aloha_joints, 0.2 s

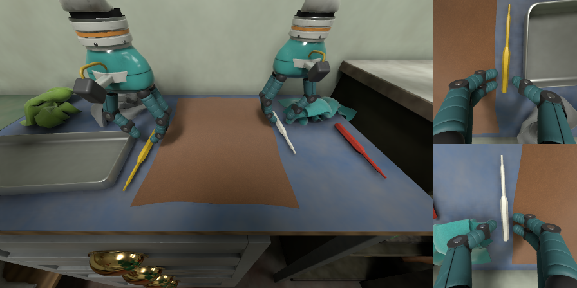R joints 72 43 -65 85 77 -87 -38, 501 -151 856, 0 0 -100, -5 100 0, 26, tips 0 -22 145, 12 21 147, -12 21 147. L joints 65 47 -61 104 72 -91 -26, 428 141 860, 1 0 -100, 6 100 0, 24, tips 0 21 145, 12 -20 146, -12 -20 146. Torso joints 487. Base. Head 0 43. Camera 191 0 1049, 73 0 -68, 0 -100 0
[1.140, 0.821, -1.063, 1.821, 1.263, -1.595, -0.457, 0.19, 0.000, 0.021, 0.145, 0.012, -0.020, 0.146, -0.012, -0.020, 0.146, 1.256, 0.755, -1.136, 1.482, 1.336, -1.516, -0.667, 0.21, 0.000, -0.022, 0.145, 0.012, 0.021, 0.147, -0.012, 0.021, 0.147, 0.487, 0.000, 0.000, 0.000, 0.003, 0.749]

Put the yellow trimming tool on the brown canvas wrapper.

[1.133, 0.816, -1.069, 1.814, 1.253, -1.586, -0.461, 0.19, 0.000, 0.021, 0.145, 0.012, -0.021, 0.146, -0.012, -0.021, 0.146, 1.243, 0.761, -1.139, 1.507, 1.327, -1.510, -0.651, 0.21, 0.000, -0.022, 0.145, 0.012, 0.022, 0.146, -0.012, 0.022, 0.146, 0.487, 0.000, 0.000, 0.000, 0.003, 0.749]
